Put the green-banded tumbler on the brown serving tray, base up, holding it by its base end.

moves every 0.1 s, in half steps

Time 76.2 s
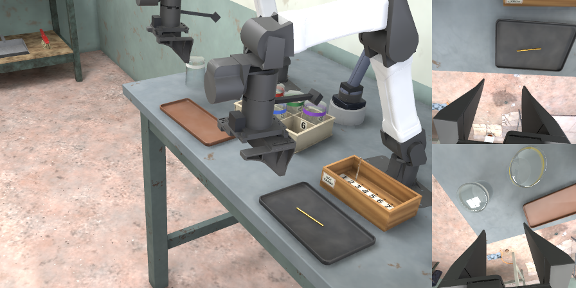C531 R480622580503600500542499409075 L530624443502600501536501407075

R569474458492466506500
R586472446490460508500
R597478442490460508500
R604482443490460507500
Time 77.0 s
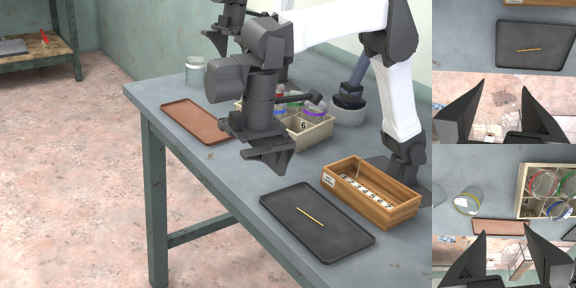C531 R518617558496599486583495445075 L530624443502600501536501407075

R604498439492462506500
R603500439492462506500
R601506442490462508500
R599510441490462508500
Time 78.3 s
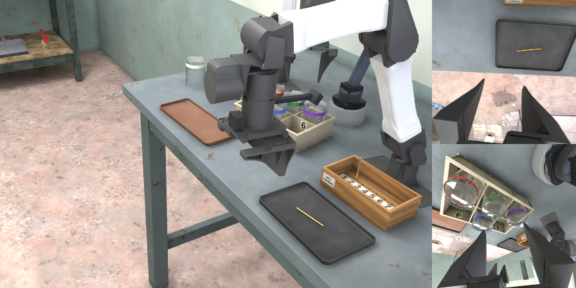C531 R554620537499596474600499495075 L530624443502600501536501407075

R481548510511500500500
R483556511512500497500
R490558507510500498500
R494554502
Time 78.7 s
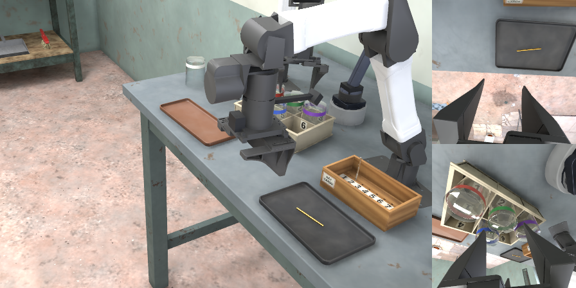C531 R550630539499598480600500494075 L530624443502600501536501407075

R500546500
R500538500
R499526498
hold
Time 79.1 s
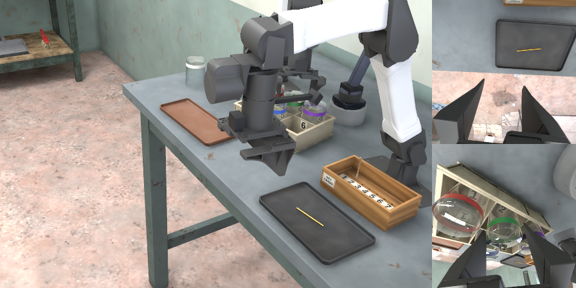C531 R550637539499598481600500494075 L530624443502600501536501407075

hold
R500504500500498500481
hold
hold
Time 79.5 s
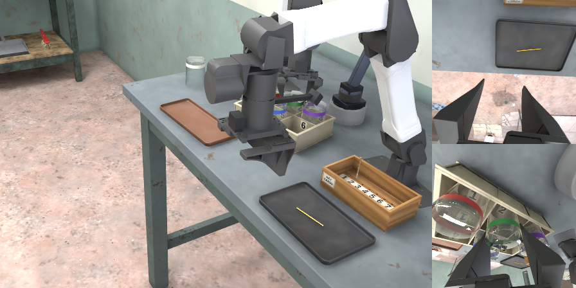C531 R551637539499598481600500495060 L530624443502600501536501407075

R498504501501500497493
R500502500
R500494500500500500500
R499480498
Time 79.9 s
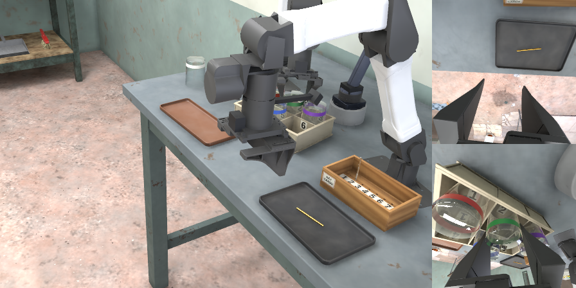C531 R551637539500598481600499495060 L530624443502600501536501407075

R497460499
R497440499
R498424501
R498414501
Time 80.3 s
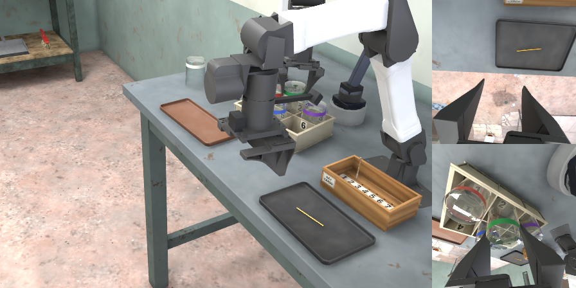C531 R550628539500598482600499495060 L530624443502600501536501407075

R497410503
R499414503
R498428501
R498448496
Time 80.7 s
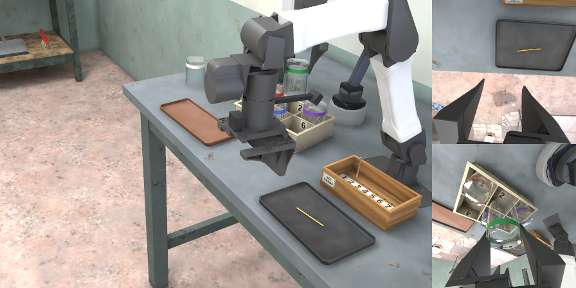C531 R550613539500598481600499495060 L530624443502600501536501407075

R498472496
hold
R499494498
hold
R497494497
